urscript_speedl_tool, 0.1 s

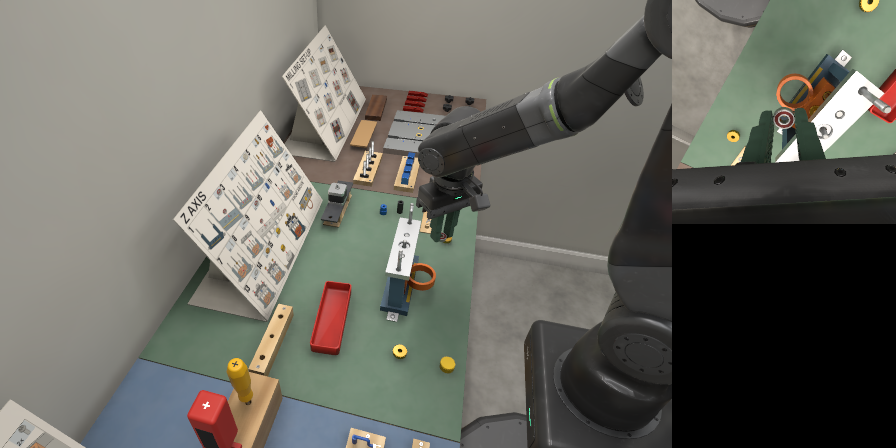R 198 623 656, 0 100 0, -91 0 -41, 20. Base. Camera 811, -1 67 74, 100 2 0

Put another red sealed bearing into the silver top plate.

speedl(in_tool([-0.130, 0.131, 0.042, 0.00, 0.00, 0.00]), a=5)
rq_move(255)
set_base([0.000, 0.000, 0.00])
